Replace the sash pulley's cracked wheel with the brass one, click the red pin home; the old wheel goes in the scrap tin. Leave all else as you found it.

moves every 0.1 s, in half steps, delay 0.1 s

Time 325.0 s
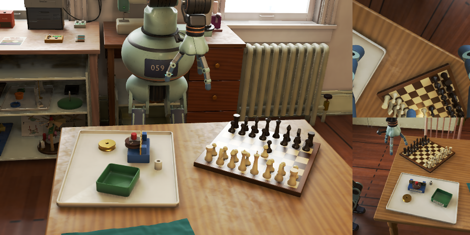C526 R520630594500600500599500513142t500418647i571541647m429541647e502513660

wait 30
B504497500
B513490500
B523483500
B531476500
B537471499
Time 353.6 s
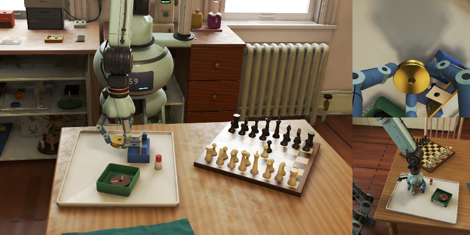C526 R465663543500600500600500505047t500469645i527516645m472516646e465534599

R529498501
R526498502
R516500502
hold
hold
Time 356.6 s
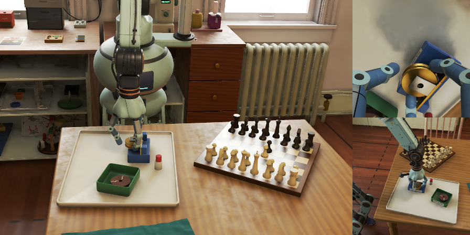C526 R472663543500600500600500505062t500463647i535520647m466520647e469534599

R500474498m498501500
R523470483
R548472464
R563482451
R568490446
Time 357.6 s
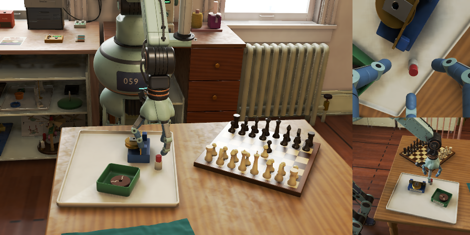C526 R494656525500600500600500506068t500458647i537521647m464520647e479543595

hold
hold
hold
R500510500500502500500t500512500i490494500m511494500
R500518500
R500526500t500513500i489494500m511494500
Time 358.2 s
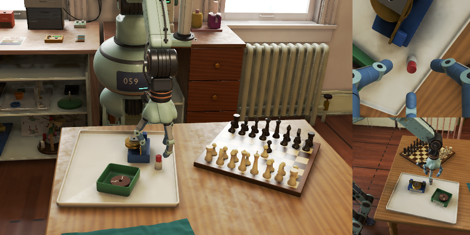C526 R495658524500600500600500505052t500467647i530517647m471517647e480546594

R500530500i490494500m507496500
R500530500t500506500i495497500m505497500
R500524500t500505500i495497500m505497500
R500514500t500505498i496498498m505497498
R500504500t500509496i489494495m511494495
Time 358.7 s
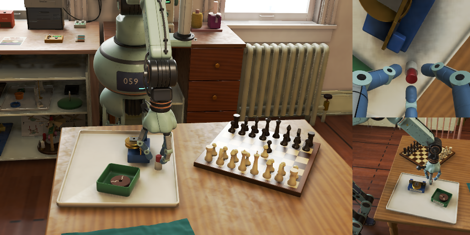C526 R495664524500600500600500505031t500477647i521512647m480512647e480550593

Rt500501500i499500500m501500500
Rt500498501m498501501
Rt500500502i501500502m500500502
Rt500503501i498499501
hold
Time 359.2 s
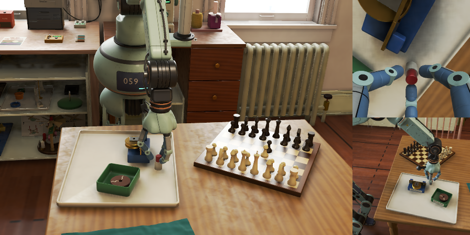C526 R495664524500600500600500505024t500480646i518510646m483510646e480550593

R502500500t500505500i496498500m504498500
Rt500505500i496498500m504498500
R500500500t500505500i496498500m504498500
Ri496498500m504497500
Rt500502499i499499499m501499499
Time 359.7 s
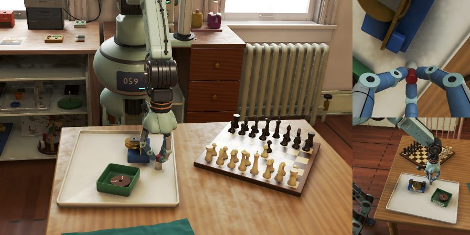C526 R495664524500600500600500505015t500486647i514508647m487508647e480550593

Rt500513493i485491490m515491490
Rt500523485i472484478m528483478
R500498500t500530479i465480469m535479468
R500484500i466480470m534480469
R500466500t500526483i469482474m532481473
R500446502t500520488i475485482m526485481
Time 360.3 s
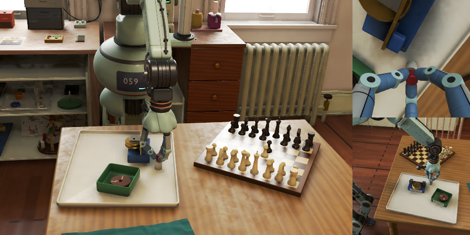C526 R495663524500600500600500505010t500488645i512507645m488507645e480549593

R494436507
R468448531
R439468558
R424480570
R426488569t500523486i472484478m529483477
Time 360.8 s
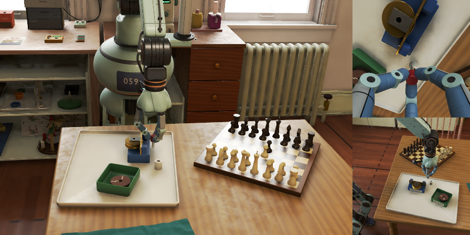C526 R489650531500600500600500505011t500488645i512507645m488507646e476535599

R444496555t500521487i474485480m527484479
R465502535t500520488i475485482m527485481
R482502516i475486482m526485481
hold
hold
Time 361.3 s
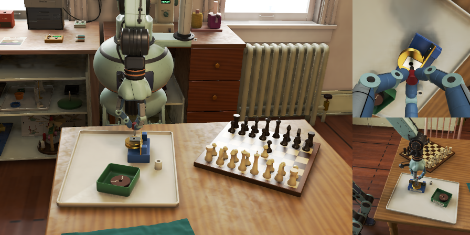C526 R476649543500600500600500505011t500488645i512507645m488507646e470525605

hold
R500508498
R500516498
R500520500
R500516500
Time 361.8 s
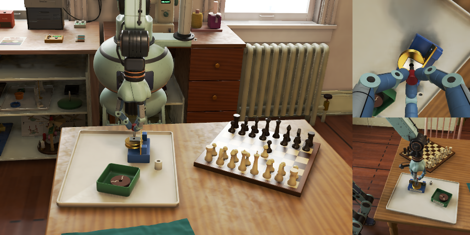C526 R476650543500600500600500505011t500488645i512507645m488507646e470527604

R500508500
hold
hold
R500508500
R500514500
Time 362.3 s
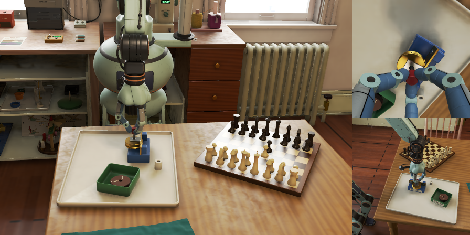C526 R476653543500600500600500505011t500488645i512507645m488507646e470528604

R500518500
R500524500t500522486i472484479m529484477
R500526500t500525484i469482475m532482473
R500526500t500527481i466481471m535481469
R500532500t500527482
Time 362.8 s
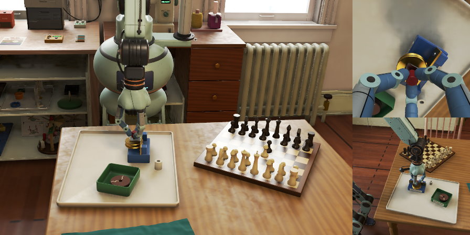C526 R476657543500600500600500505010t500488645i512507645m488507645e470531601

R500528500
R500526500t500527481i467480471m533480471
hold
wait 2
R502516500
R502508500
